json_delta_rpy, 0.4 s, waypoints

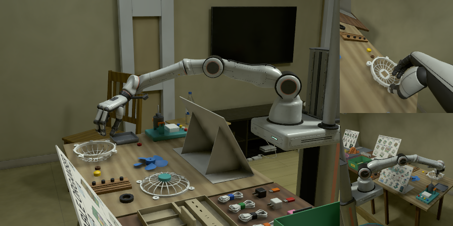R 883 -264 97, 26 13 -96, 86 43 29, 32, tips 21 40 176, 33 93 178, 9 93 178, -14 57 94, -30 56 85. Base. Camera 1097 1405 631, -29 -92 -26, -95 31 -1

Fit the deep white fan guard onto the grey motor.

{"arm": {"position": {"x": -9.8, "y": 25.0, "z": -36.7}, "rotation": {"roll": -0.3, "pitch": 0.0, "yaw": 0.0}, "thumb": {"thumb_x": 0.3, "thumb_y": -0.4, "thumb_z": 0.5}, "index": {"index_x": 0.0, "index_y": 0.2, "index_z": 0.0}, "middle": {"middle_x": 0.0, "middle_y": 0.4, "middle_z": 0.5}, "ring": {"ring_x": -0.1, "ring_y": 0.1, "ring_z": 0.4}, "little": {"little_x": -0.2, "little_y": 0.6, "little_z": -0.5}}, "base": {"forward": -0.1, "left": 1.7, "turn_left": 0.0}}
